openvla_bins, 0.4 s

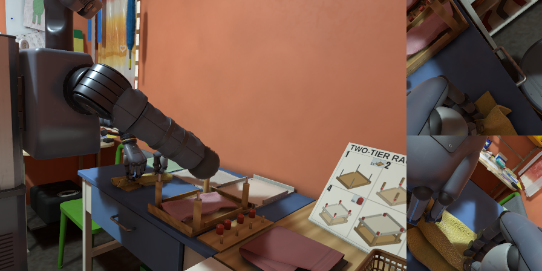R -192 160 1244, -22 93 31, -71 -37 60, 0, tips 15 36 124, 21 51 125, 3 50 125, -13 52 122, -28 53 110. L -294 170 1161, -23 92 31, -70 -38 61, 0, tips 14 -40 125, 19 -54 126, 3 -53 126, -13 -52 122, -29 -53 110. Base. Camera 432, 7 -98 -18

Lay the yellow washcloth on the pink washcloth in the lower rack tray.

129 126 126 128 128 128 62 127 116 131 129 139 129 128 135 128 129 132 126 129 135 127 129 126 126 128 128 128 61 127 143 132 129 118 128 128 123 128 129 126 127 129 123 127 128 128 128
